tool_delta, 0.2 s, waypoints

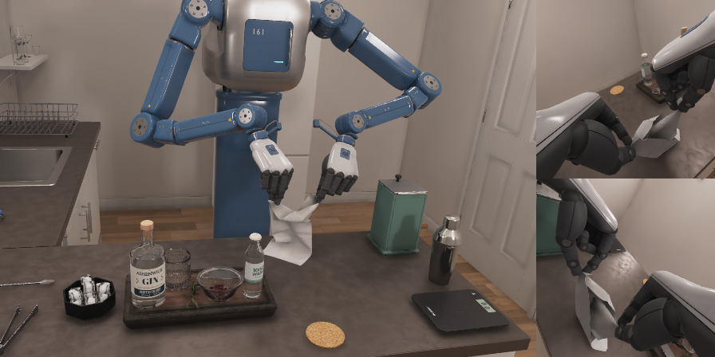R 65 609 1434, 0 100 1, 63 1 -78, 0, tips 21 55 178, 24 75 179, 9 63 91, -15 60 81, -31 59 74. L 216 612 1481, -32 95 -1, -3 0 100, 0, tips 21 -57 176, 24 -78 177, 9 -63 92, -15 -60 82, -31 -58 74. Camera 797, 2 35 94, 100 -7 0

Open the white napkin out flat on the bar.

R505491463502500499500t501510497i501491497m500500500r500500500l501500501 L504508462494494514500t500498499i500502499m500500500r501500501l501500500
